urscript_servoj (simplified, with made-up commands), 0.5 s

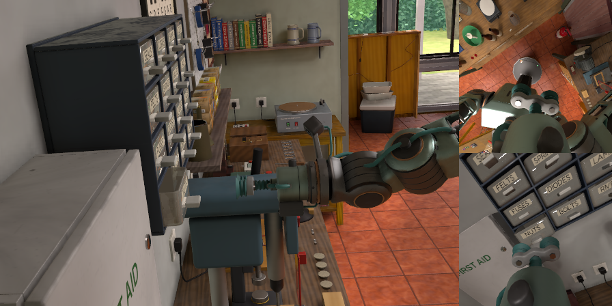R joints 150 -12 -43 107 8 29 -132, 593 -569 1402, 72 -70 1, -67 -69 -27, 40. L joints 164 -10 47 49 -13 -113 59, 384 -57 1532, 0 0 -100, 0 -100 0, 40. Torso joints 739. Camera 1064 -27 1700, -61 -72 -32, -74 67 -8
right: servoj([2.6160, -0.2085, -0.7585, 1.8710, 0.1447, 0.5116, -2.3026])
right: rq_move(0)
left: servoj([2.8618, -0.1753, 0.8139, 0.8620, -0.2243, -1.9699, 1.0321])
left: rq_move(0)
set_torso([0.739])

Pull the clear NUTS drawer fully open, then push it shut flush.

right: servoj([2.5700, -0.1359, -0.7868, 1.7372, 0.1050, 0.4672, -2.3493])
